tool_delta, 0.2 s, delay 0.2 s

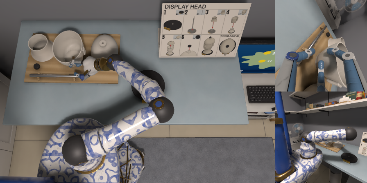R -309 1109 516, -84 53 14, -12 -42 90, 37, tips 0 -27 147, 23 13 147, -23 13 147. Base. Camera 1213, 0 94 33, 100 0 0

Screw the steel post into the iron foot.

R481488514500500500501t500500500i501500499m499500499 B500500500
